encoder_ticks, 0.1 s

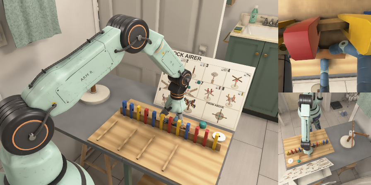R joints 43 57 78 3 45 -76, 419 -404 833, -5 2 -100, 86 51 -3, 23, tips 0 -21 132, 17 9 132, -17 9 132. Torso joints 315. Base. Camera -402 -337 1540, 83 10 -55, 12 -99 0
2533,2692,2939,2087,2555,1186,23,0,-21,132,17,9,132,-17,9,132,315,0,0,2048

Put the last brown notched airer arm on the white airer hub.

2534,2667,2944,2086,2575,1187,8,0,-16,130,9,5,127,-9,6,127,315,0,0,2048
